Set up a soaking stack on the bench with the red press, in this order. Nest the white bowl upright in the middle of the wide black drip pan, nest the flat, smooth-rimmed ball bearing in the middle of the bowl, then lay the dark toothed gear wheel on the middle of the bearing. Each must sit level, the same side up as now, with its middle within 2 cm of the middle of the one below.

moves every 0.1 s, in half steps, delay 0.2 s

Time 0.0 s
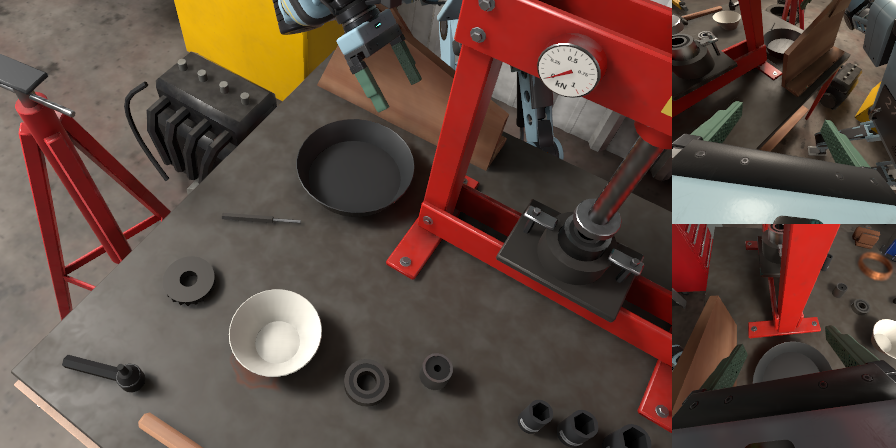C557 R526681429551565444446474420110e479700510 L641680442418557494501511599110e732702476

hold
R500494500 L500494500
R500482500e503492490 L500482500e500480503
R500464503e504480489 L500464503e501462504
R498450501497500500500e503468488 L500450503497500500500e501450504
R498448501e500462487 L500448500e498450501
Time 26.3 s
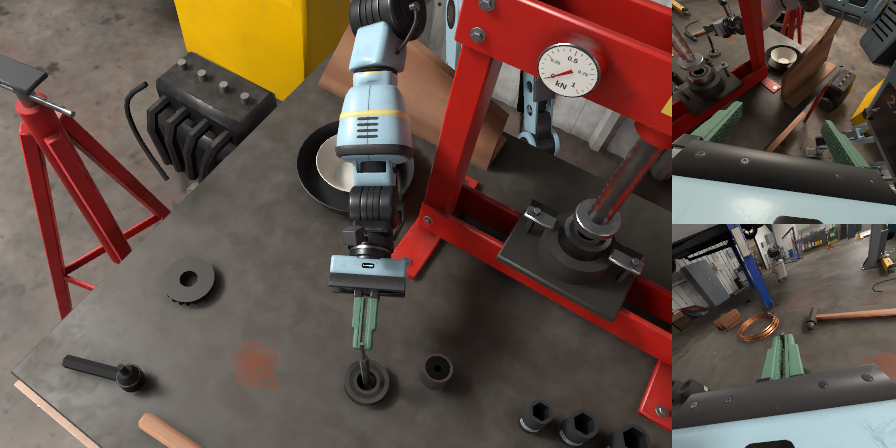C557 R508702327490522403401510512005e519653447 L641657442418557494501511599110e732677480

R493498525
R492500536
R490500547501500502500
R487500557
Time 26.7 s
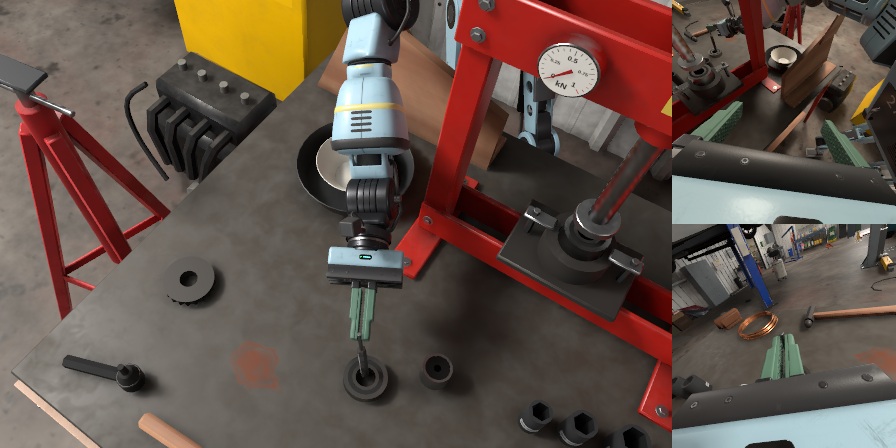C557 R507702332490522403401511512005e514649450 L641657442418557494501511599110e732677480

R485500564
R484500566
R486500565
R488500564
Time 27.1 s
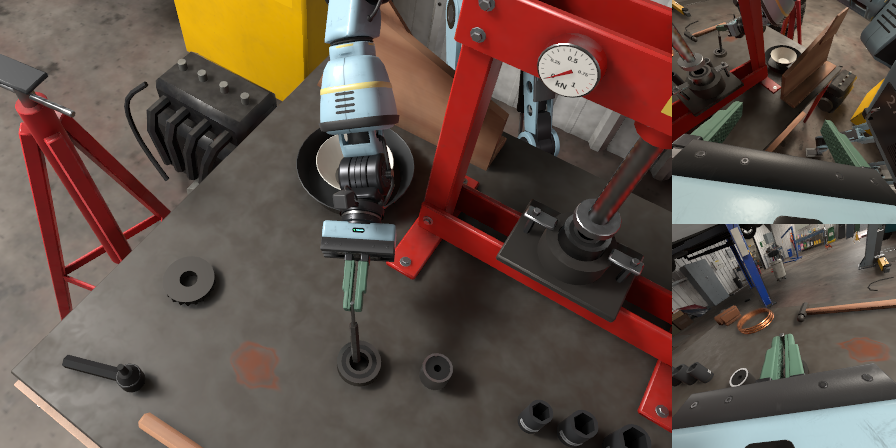C557 R504702345490523403401510513005e505642459 L641657442418557494501511599110e732677480

R488500561
R489498553
R491498542
R496500528
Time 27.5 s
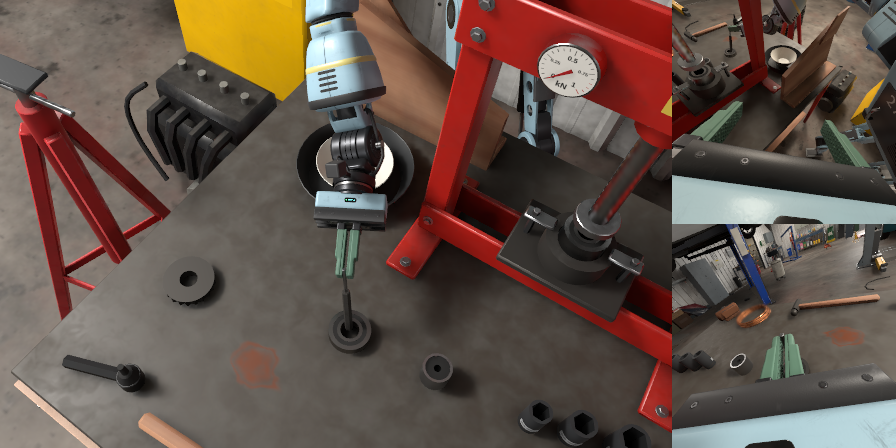C557 R501702358490523403401510513005e496640469 L641657442418557494501511599110e732677480

R498500517
R498500511
R498500507
hold
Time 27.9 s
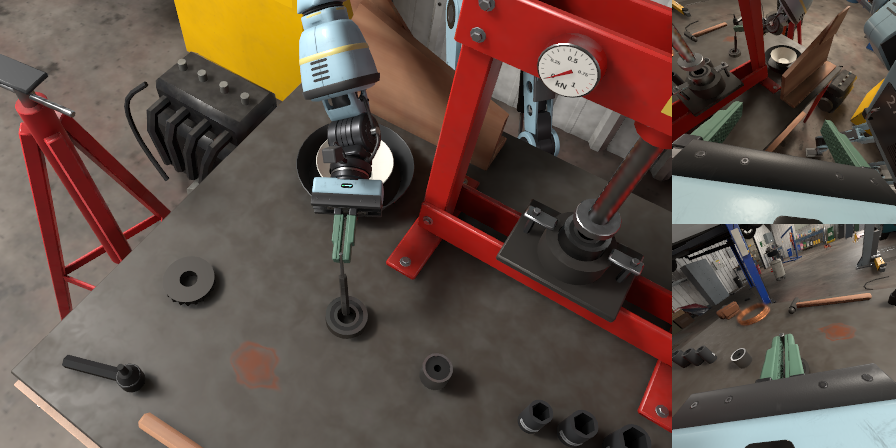C557 R500702362490523403401510512005e492640473 L641657442418557494501511599110e732677480

hold
R498484501
R496466501
R490448500
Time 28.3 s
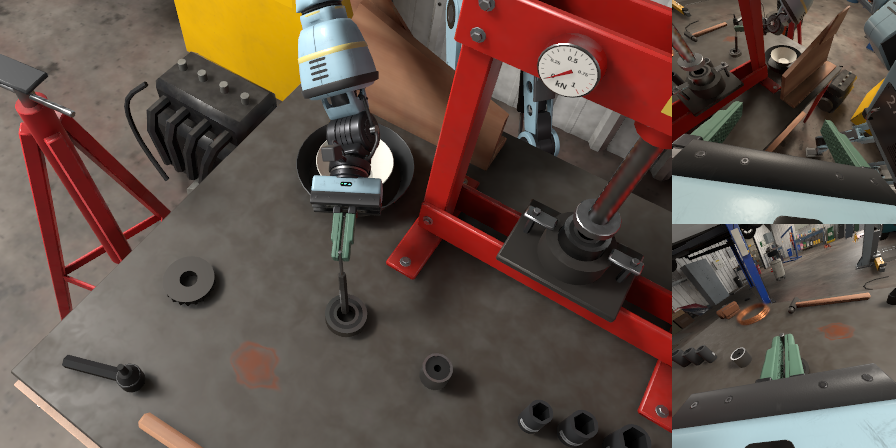C557 R500701363490523403401510512005e492639473 L641657442418557494501511599110e732677480

R477444499
R446452495505502504500
R415466493509504506500
R396490495512506509500
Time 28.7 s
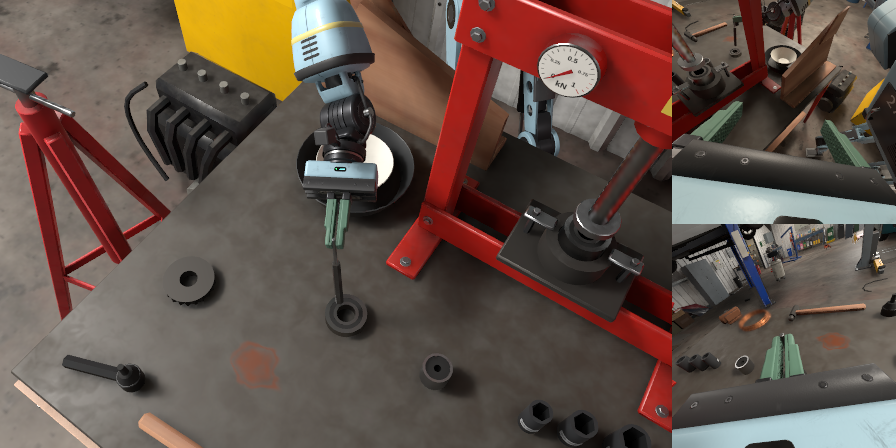C557 R494691362489525404401509513005e490634479 L641657442418557494501511599110e732677480

R390512497516508511500
R389516498520510513500
R390510499521510512500
R388502503521510512500
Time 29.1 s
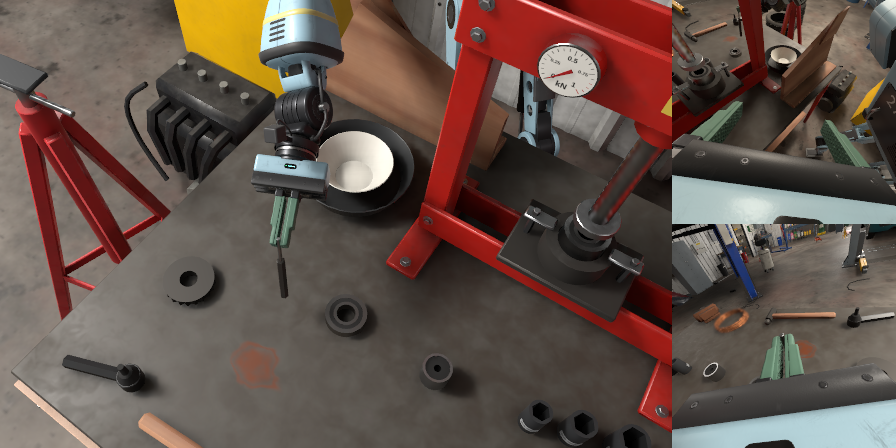C557 R471691362482535408402500519005e490634479 L641657442418557494501511599110e732677480

R389496505521508512500
R399500505522508513500
R412510506521510515500
R441522504516508511500
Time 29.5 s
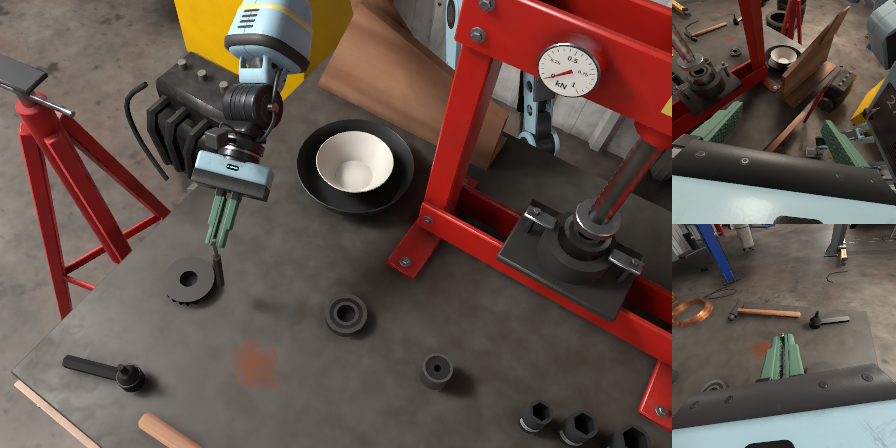C557 R448692363473548416404487524005e492638474 L641657442418557494501511599110e732677480

R468528501509504506500
R486520501505502504500
R496506501
hold
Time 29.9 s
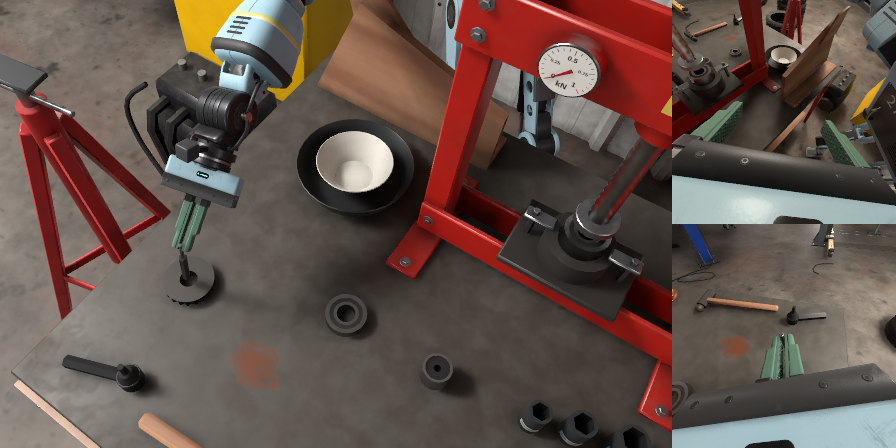C557 R438696363467553422406480526005e494643469 L641657442418557494501511599110e732677480

hold
R504506505
R507512510497500500500
R504518509
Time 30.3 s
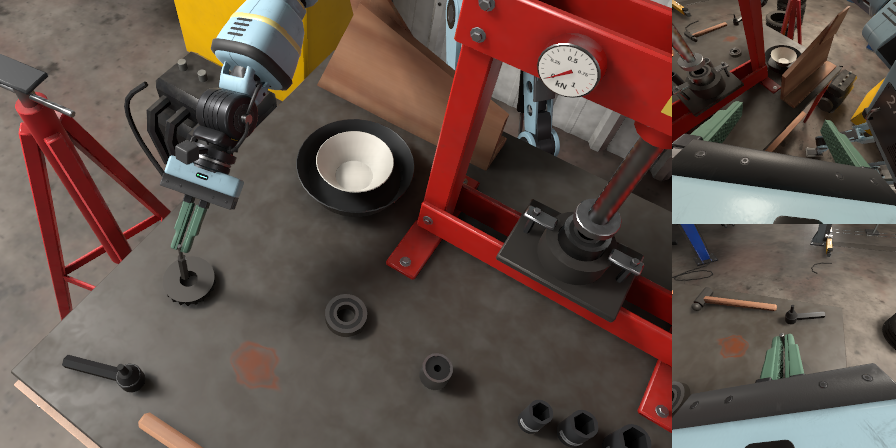C557 R439697364467553422406480526005e494643469 L641657442418557494501511599110e732677480

R501520504
R500522500
R502516499
R504510499
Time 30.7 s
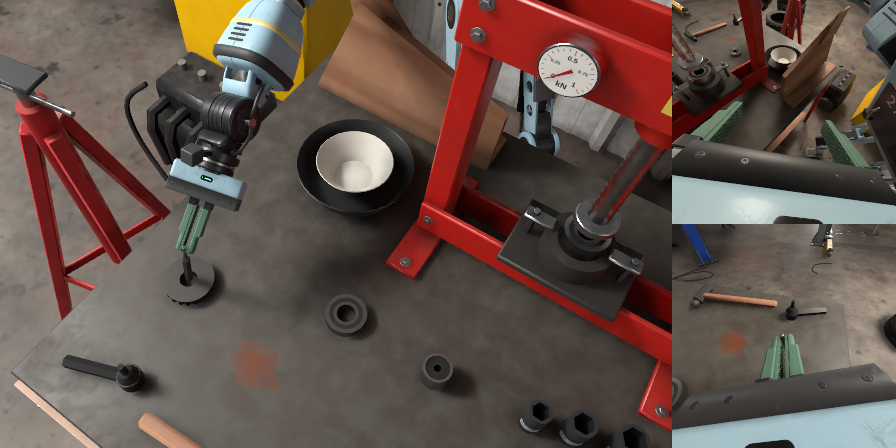C557 R440701365467552421406480526005e493644470 L641657442418557494501511599110e732677480

R507506500
R512502499
R516500498
R519498499
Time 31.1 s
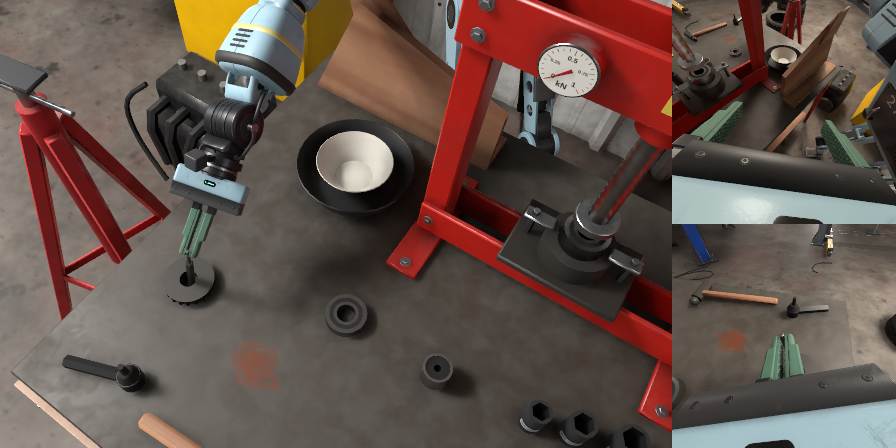C557 R441703364467552421406480526005e493644470 L641657442418557494501511599110e732677480

R519498499
R516500498500500497500
R513500500
hold
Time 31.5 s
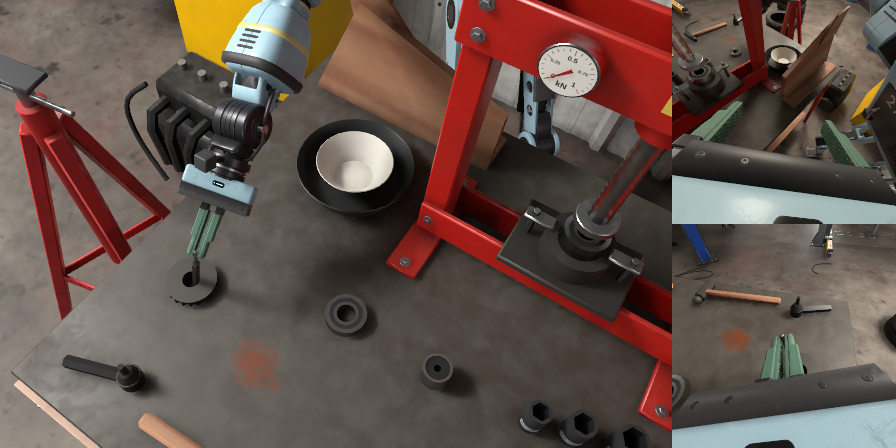C557 R444702364467552421406479526005e495641469 L641657442418557494501511599110e732677480

hold
hold
R509502498500500497500
R516502498502498496500
R525500497
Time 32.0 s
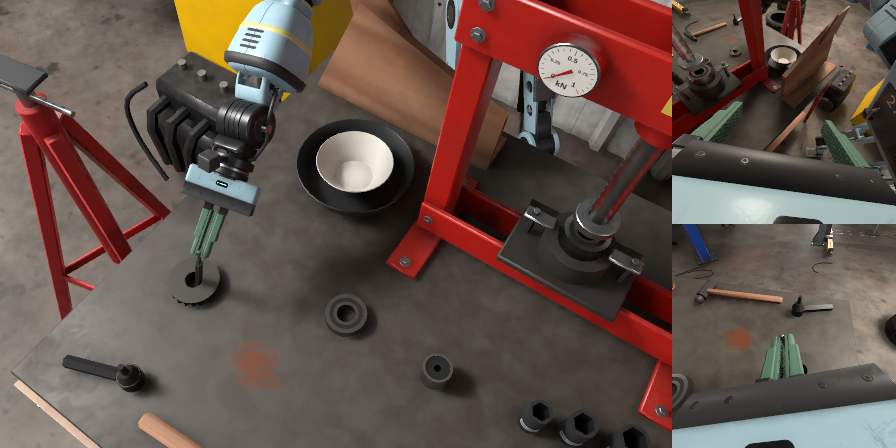C557 R445702364467552421406479526005e495640469 L641657442418557494501511599110e732677480

R529500499
R536500498
R542500496
R544498495
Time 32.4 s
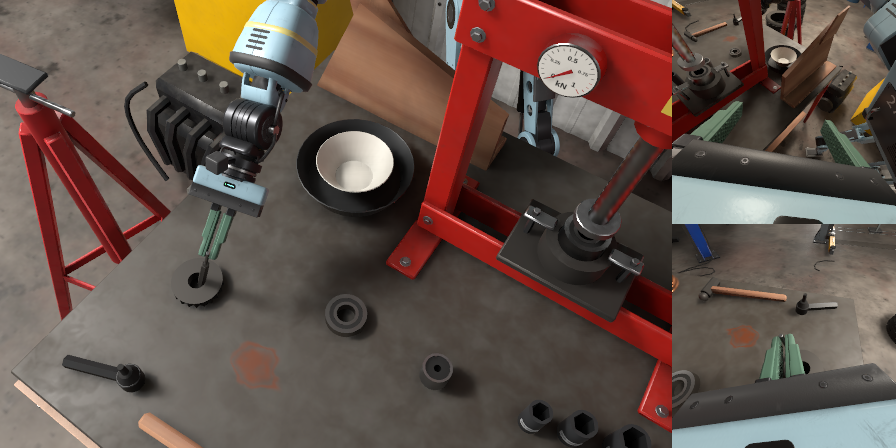C557 R450703364468553422405480525006e498636467 L641657442418557494501511599110e732677480

R545500497
R545500497
R545500497
R546500498
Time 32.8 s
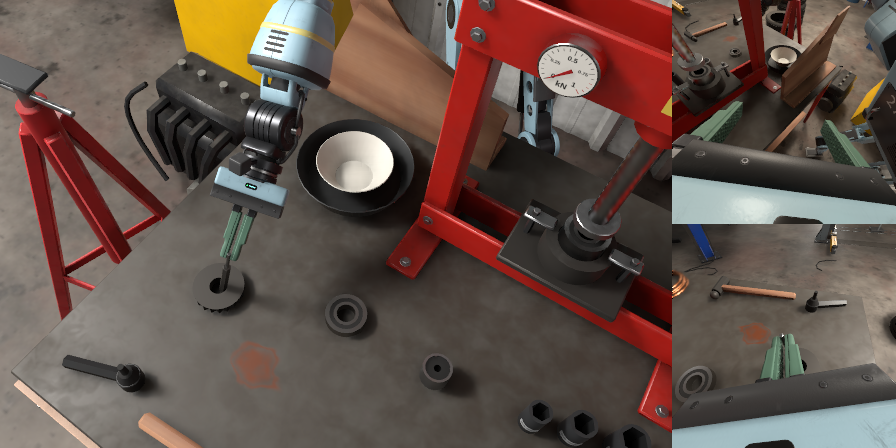C557 R459703363468553421405480525005e503630465 L641657442418557494501511599110e732677480

R545500497
R540500497
R536500498
R529500499
